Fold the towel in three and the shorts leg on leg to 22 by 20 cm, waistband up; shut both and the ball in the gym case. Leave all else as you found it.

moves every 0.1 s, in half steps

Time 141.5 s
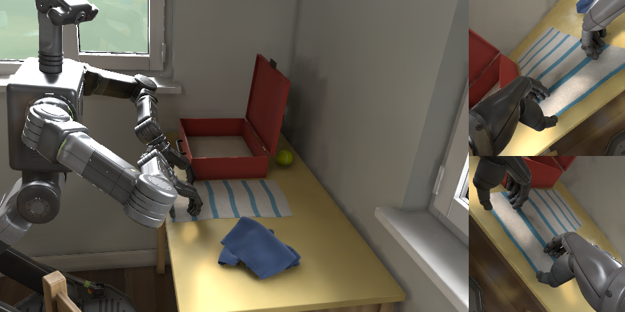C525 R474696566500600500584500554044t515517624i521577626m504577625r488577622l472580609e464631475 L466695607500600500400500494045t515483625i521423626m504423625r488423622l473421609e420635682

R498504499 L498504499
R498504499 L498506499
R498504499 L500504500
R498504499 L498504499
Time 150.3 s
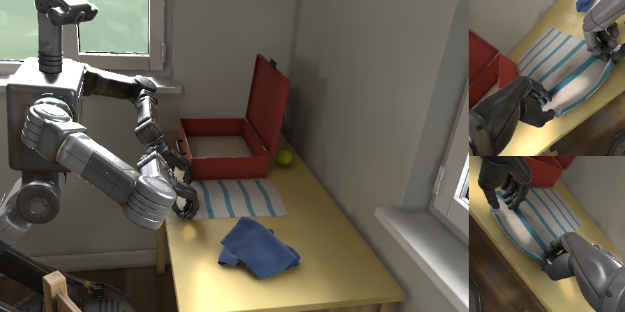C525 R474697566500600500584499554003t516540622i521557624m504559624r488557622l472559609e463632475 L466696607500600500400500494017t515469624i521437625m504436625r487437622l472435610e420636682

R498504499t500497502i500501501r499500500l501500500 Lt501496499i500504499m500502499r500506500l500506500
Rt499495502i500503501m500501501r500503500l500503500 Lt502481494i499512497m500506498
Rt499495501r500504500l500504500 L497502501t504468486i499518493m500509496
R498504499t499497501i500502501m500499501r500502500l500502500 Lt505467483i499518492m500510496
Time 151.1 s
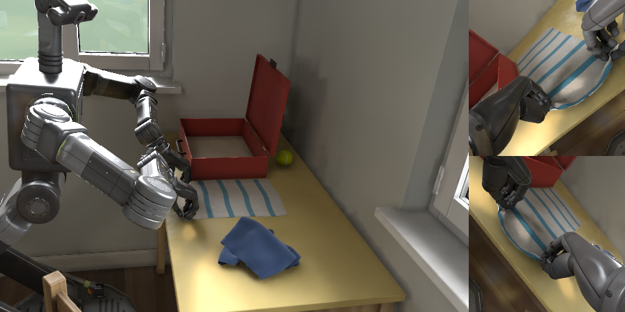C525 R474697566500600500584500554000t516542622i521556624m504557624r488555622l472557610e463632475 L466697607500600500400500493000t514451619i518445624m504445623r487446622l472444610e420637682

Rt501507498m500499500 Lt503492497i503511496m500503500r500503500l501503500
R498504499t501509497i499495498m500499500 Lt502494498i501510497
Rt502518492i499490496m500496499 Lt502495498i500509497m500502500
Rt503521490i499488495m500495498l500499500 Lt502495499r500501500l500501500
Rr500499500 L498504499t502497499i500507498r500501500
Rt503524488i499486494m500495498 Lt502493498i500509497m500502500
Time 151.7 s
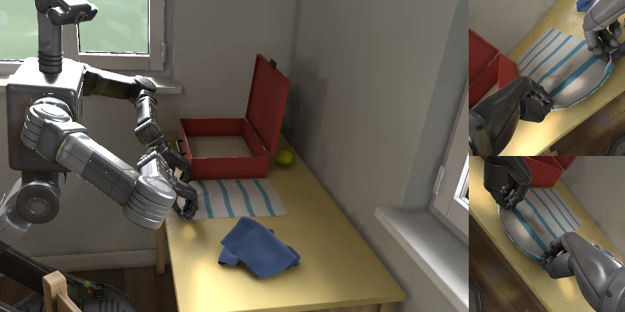C525 R473697566500600500584500554000t516543622i521557624m504556624r487554622l472556610e463632475 L466697607500600500400500493000t515453620i521446625m504447624r487449622l473447610e420637682

Rt505533480i499480491m501492496 Lt504480490i499516493m500506498l500501500
Rt505534479i499479490 L496504499t506471482i498521489m501509495r500501500
Rt506534479i500478490m500492496 Lt506471482i498522489m501509495l500502500
Lr500501500
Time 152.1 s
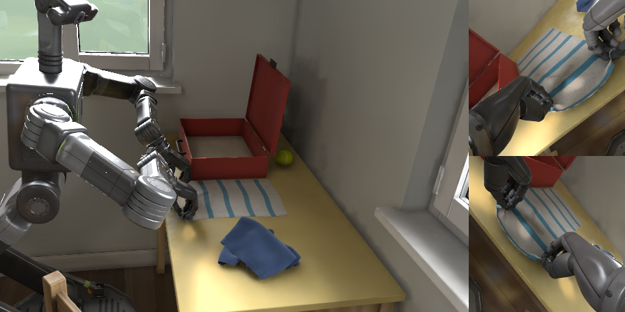C525 R473697566500600500584500554000t515544622i520557625m504556623r488553622l472556609e463632475 L466697607500600500400500493000t515451620i522446625m505448623r487450622l472448610e420637682

Rm500491496r500499500l501499500 L498502499t505471481i498523489m500509496r500501500
Rt506534479i499477490 L498504499i497523489r500502500
Rl500499500 Ll500501500
Rr500499500l500499500 Li498524488
R497504501t505534478m501493497
R500498500500500500500i498476489 L500498500500500500500
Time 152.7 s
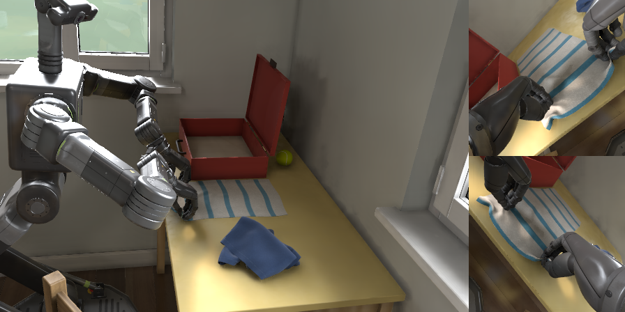C525 R474696565500600500584500554000t516545622i521557625m503553623r487552622l472554610e463632474 L466696607500600500400500493000t515449619i521446625m505450623r487452622l472450610e420637682

Rm501493497 Lt506473482
Rl500499500
Rt505534479m501493497r500499500 Lm500507497
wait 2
Rt505534478m501492496 L498496499m501507496
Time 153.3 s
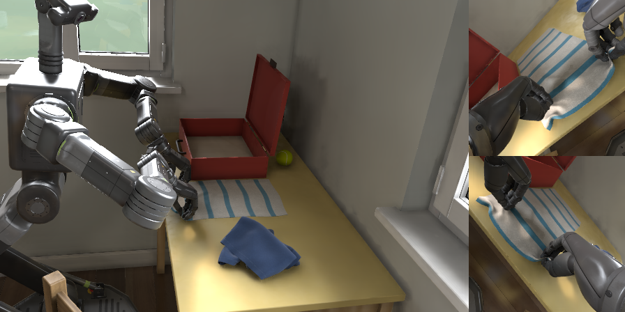C525 R474696565500600500584500554000t516546622i522557626m504553623r488551622l472553610e463632474 L466696607500600500400500493000t515449619i521446625m504451623r487452622l472450610e420636682

L498494499r500501500l500501500
L498490499
L500490500501500498500
L497488501
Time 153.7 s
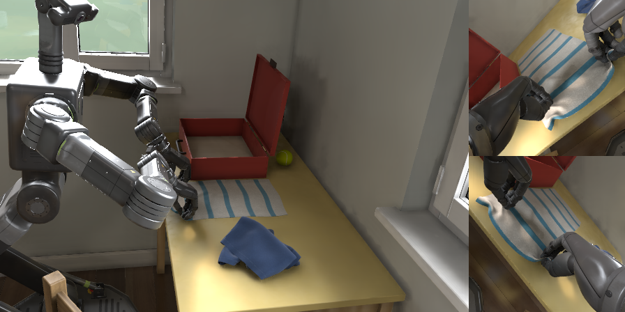C525 R474696565500600500584500554000t516546622i522557626m505553624r488551622l472553610e463632474 L466695607501600500400501493000t515449619i521446626m505451623r487453622l472451610e420636682

L497490501t505476485i498522489m500506497
L498492499501500498500t505475485i498523489
L496496499t504477485i498522489r500499500l500499500
L494498498499500496500t502488492i499514494m499501499r500496500l500496500
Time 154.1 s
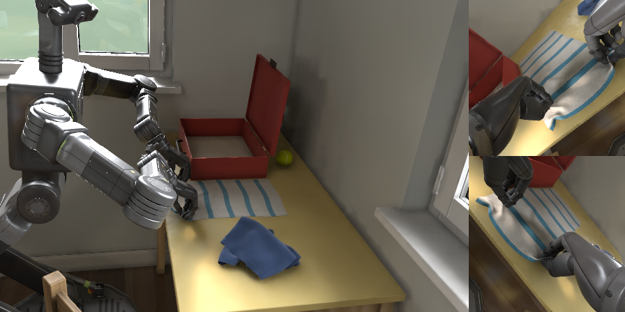C525 R474696565500600500584500554000t516546622i522557626m505553624r488551622l472553610e463632474 L466694607502600501400502493000t515449620i522446626m505450623r487453622l472451610e420636682

L492498499t500506501i500502499m499495502r500492500l499490501
L490498499499500496500t499522503i501489501m499486503r500486500l499484500
L489498496501500496500t499517503i499494501m499491503r500492500l500495500
L489498496501500496500t499517503i499490501m500490502r500491500l501495499
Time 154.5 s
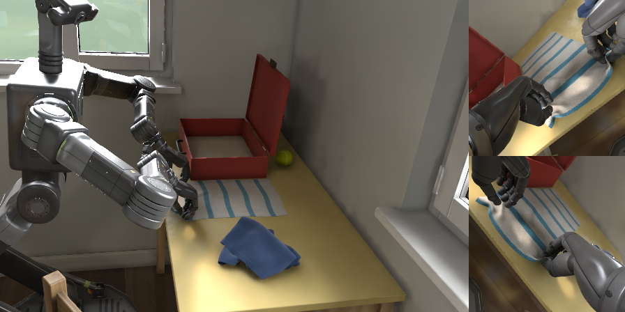C525 R474696565500600500584500554000t516546622i522557626m505553624r488551622l472553610e463632474 L465694607505600500400505493010t514464622i523439626m504440625r487440622l471438610e419637682

L489498496t500506501i499496500m500496500r500496500l501497499
L490498499499500497500t500509501i499492500m500492500r500492500l501492500
L492500499499500497500t500511501i500489500m500489500r500489500l500489500
L496500499501500498500t500514501i500487500m500486500r500486500l500487500
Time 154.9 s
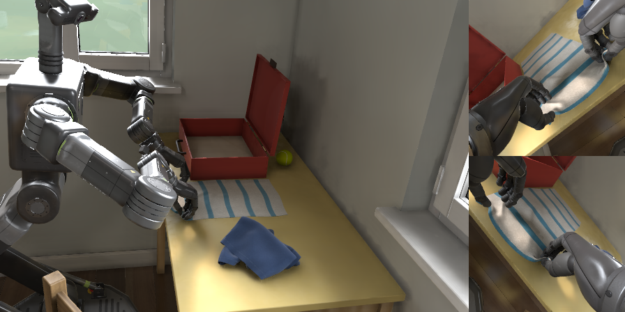C525 R474696565500600500584500554000t516546622i522557626m505553624r488551622l472553610e463632474 L463694607506600500400506493030t514476624i522430626m503431626r487431622l472430610e418638682

L498498499i500491499l500489500
Lt501504500i499496499
Lt501501500
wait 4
L500502500
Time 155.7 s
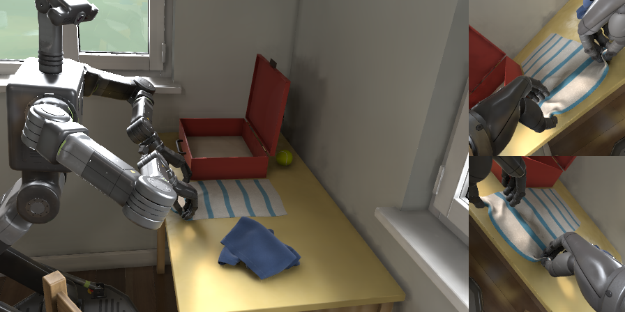C525 R474696565500600500584500554000t516546622i522557626m505553624r488551622l472553610e463632474 L463694607507600501400507493048t515485624i521421626m503421626r487421622l472419610e419638682

L500504500
L498506499
L498504499
L500504500
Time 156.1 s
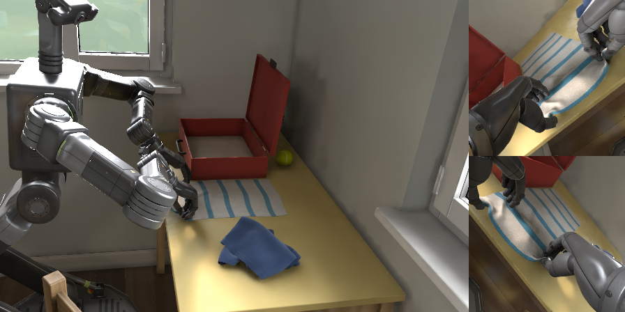C525 R474696565500600500584500554000t516546622i522557626m505553624r488551622l472553610e463632474 L463695607507600501400507493048t515485624i521421626m503421626r487421622l472419610e418638682

L500504500
L498504499
L498504499
L500504500
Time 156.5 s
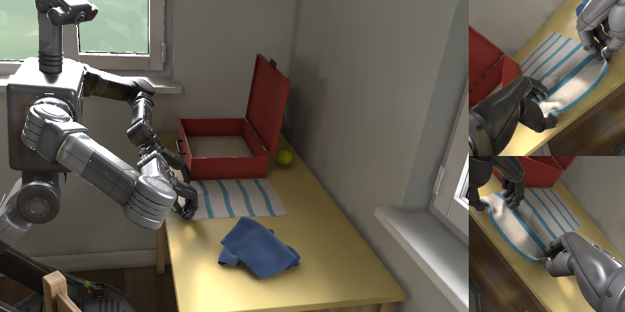C525 R474696565500600500584500554000t516546622i522557626m505553624r488551622l472553610e463632474 L463696607507600501400507493048t515485624i521421626m503421626r487421622l472419610e418639682

L500506500
hold
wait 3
Lt501499501
Lm501501500r500503500l500502500
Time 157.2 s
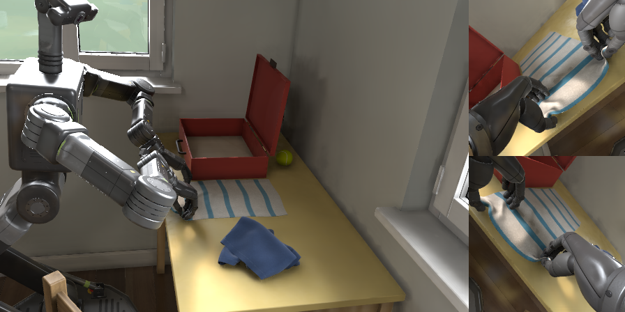C525 R474696565500600500584500554000t516546622i522557626m505553624r488551622l472553610e463632474 L463696607506600500400506493049t514485624i521421626m504421626r487421622l472419610e418639682

L500504500t501489499i500505499m501504499
L502504501t502479496i500511498m500506498r500505500l500505500
L504502501t504465490i500518496m500510497
L504500501t503468489i500517496m500511498r500506500l500506500
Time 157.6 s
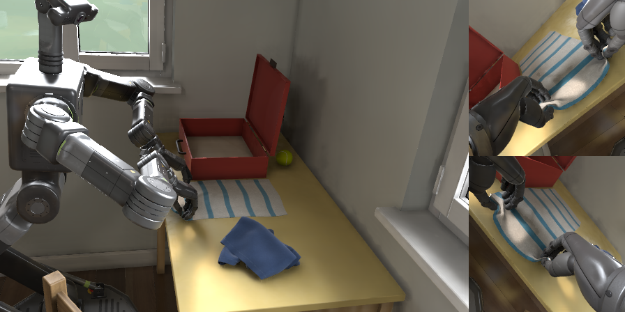C525 R474696565500600500584500554000t516546622i522557626m505553624r488551622l472553610e463632474 L464697607506600501400506493009t517458618i521437622m504430623r487427622l472425610e418639682

L504498501t503473488i499517496m500512498r500507500l500507500
L504502501t501487494m500509498r500508500l500508500
L504504501t501493498i499512497m500506499r500507500l500508500
L502504501t501498501i500510498m500503501r500507500l500507500
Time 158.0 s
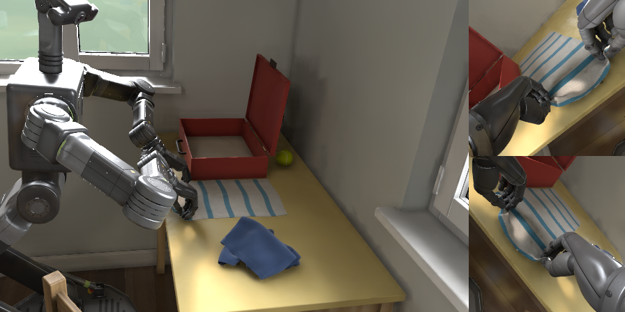C525 R474696565500600500584500554000t516546622i522557626m505553624r488551622l472553610e463632474 L465697607507600501400507493000t516450616i520438624m504439622r487436622l472435610e418639682

L502504501t500501502i500509498r500505500
L502506501t501498500i500510497m500503500r500504500l500504500
L504506501t500498500r500503500
L504504501t501492497i500512496m500505499
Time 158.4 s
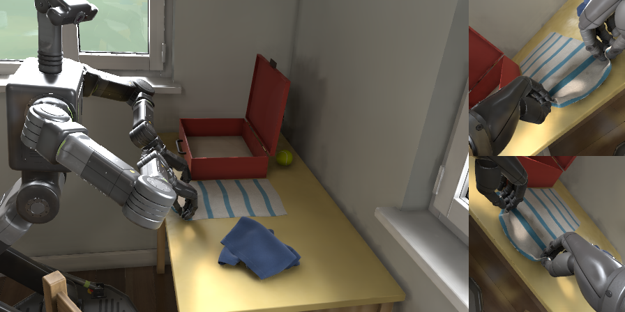C525 R474696565500600500584499554000t516546622i522557626m505553624r488551622l472553610e463632474 L466697607507600500400507493000t516451618i521439624m504440624r487441622l472439610e418639682

L504504501t503480489i499520492m501508497l501501500
L504504501t503479488i499521492m501509497r500501500l501501500
L504504501t504478487i499522491r500502500l500502500
L504502501m500508497
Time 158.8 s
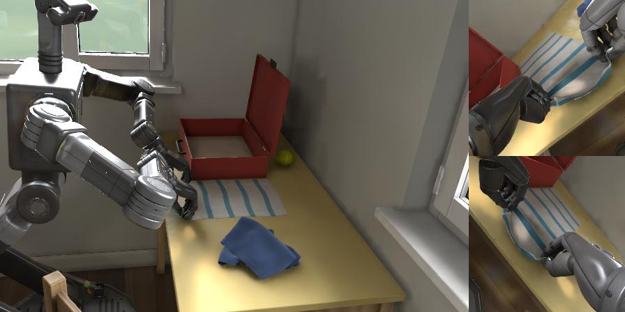C525 R474696565500600500584499554000t516546622i522557626m505553624r488551622l472553610e463632474 L466697607507600500400507494000t515450618i516439625m504443624r487443622l472441610e419639682

Lt505477486i502524490m500509496r500503500l500502500
L501504503l500502500
L501504503
Lt506476486m501510496
hold
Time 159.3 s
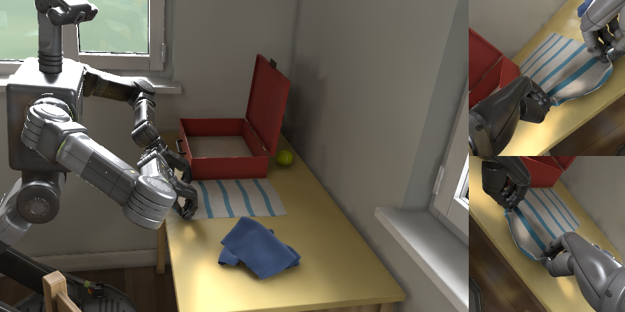C525 R474696565500600500584499554000t516546622i522557626m505553624r488551622l472553610e463632474 L467697607507600500400507494000t514450618i515439625m504443624r487446622l472443610e419639681

Li504525490r500501500l500501500
Lt506476485m501511495
Li502527489r500502500l500502500
Lt504477486m500511495
